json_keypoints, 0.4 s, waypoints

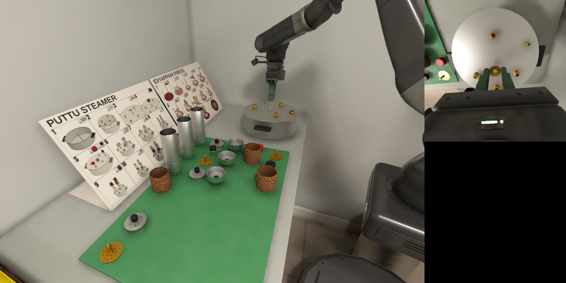R 592 -279 158, 0 0 -100, 22 -98 0, 27. Base. Camera 254 604 468, 53 -68 -50, -80 -59 -4
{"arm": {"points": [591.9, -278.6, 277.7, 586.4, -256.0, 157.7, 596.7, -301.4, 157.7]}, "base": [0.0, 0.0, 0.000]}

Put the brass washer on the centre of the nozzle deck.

{"arm": {"points": [592.3, -279.9, 240.8, 590.0, -269.7, 120.9, 594.3, -289.2, 120.8]}, "base": [0.1, -0.2, 0.000]}
